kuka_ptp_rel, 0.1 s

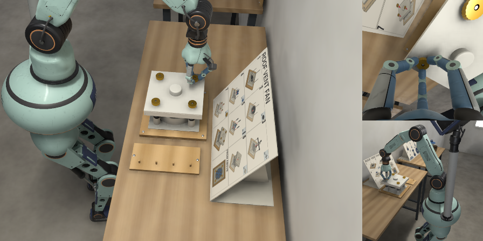R joints 21 21 106 3 48 167, 431 -164 133, -1 0 -100, -98 17 1, 21, tips 0 -18 146, 17 9 146, -17 9 146. Torso joints 290. Base. Camera 160 -1111 1071, 15 62 -77, 98 -22 1

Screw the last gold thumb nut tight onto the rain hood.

GRIP(7.5)
SET_thumb({thumb_x 0.0, thumb_y -5.0, thumb_z 2.0})
SET_index({index_x 7.0, index_y 3.0, index_z 3.0})
SET_middle({middle_x -5.0, middle_y 3.0, middle_z 2.0})
